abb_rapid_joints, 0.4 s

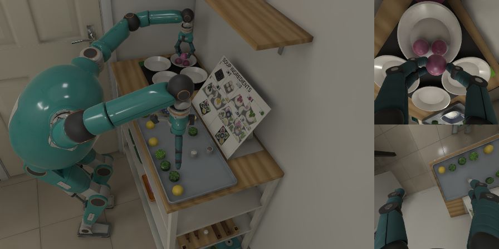R joints 7 141 37 64 -49 110 100, 469 -406 312, 0 0 -100, 0 100 0, 126, tips 0 -75 146, 12 74 147, -12 74 147. L joints 118 88 -80 66 -79 98 -24, 562 499 102, 0 0 -100, 87 -49 0, 34, tips 0 26 145, 12 -25 146, -12 -26 147. Torso joints 353. Base. Camera 406 -1057 1039, 10 71 -69, 100 -7 7
T_ROB_R: MoveAbsJ [6.5,140.9,36.6,63.9,-48.8,110.0,100.0], vmax, fine, tool0;
T_ROB_R: g_MoveTo 126.1;
T_ROB_R: Set_thumb [0.0,-74.9,145.6];
T_ROB_R: Set_index [11.5,73.6,146.7];
T_ROB_R: Set_middle [-11.5,73.6,146.7];
T_ROB_L: MoveAbsJ [117.8,88.2,-79.8,66.0,-78.8,98.1,-24.0], vmax, fine, tool0;
T_ROB_L: g_MoveTo 34.4;
T_ROB_L: Set_thumb [0.0,26.4,145.3];
T_ROB_L: Set_index [11.5,-24.7,146.3];
T_ROB_L: Set_middle [-11.5,-25.5,146.6];
Set_torso [353.4];
Set_base [0.0,0.0,0.0];

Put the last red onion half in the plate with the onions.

T_ROB_L: MoveAbsJ [114.8,83.6,-80.0,47.7,-81.1,96.9,-38.6], vmax, fine, tool0;
T_ROB_L: g_MoveTo 19.6;
T_ROB_L: Set_thumb [0.0,20.5,144.0];
T_ROB_L: Set_index [11.5,-21.4,145.2];
T_ROB_L: Set_middle [-11.5,-20.6,145.6];
